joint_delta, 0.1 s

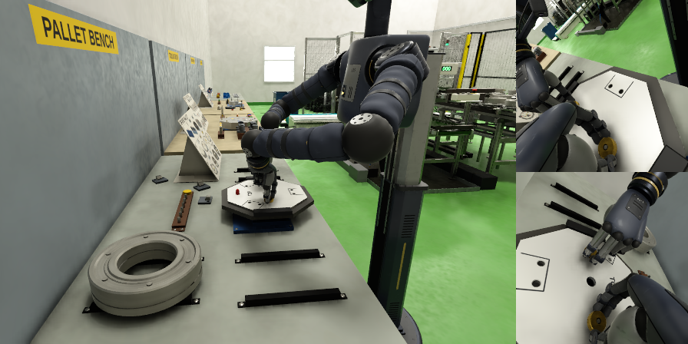R joints 50 33 -80 114 44 -56 19, 408 12 79, -1 0 -100, 46 89 0, 22, tips 13 27 124, 24 64 125, 6 65 125, -10 42 57, -22 42 51. L joints 54 52 -76 104 99 -63 -68, 404 152 80, 1 1 -100, 33 94 1, 23, tips 16 -29 124, 24 -67 125, 6 -66 124, -10 -42 56, -22 -42 51. Torso joints 810. Base. Camera 496 1029 463, -6 -94 -32, -100 7 0

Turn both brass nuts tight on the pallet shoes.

R418455541547279335775485t504516496i499493498m500493498r500500500l501499500 L537425483423540341283485t498487496i499505499m500504499r499499499l500500500 B500500500
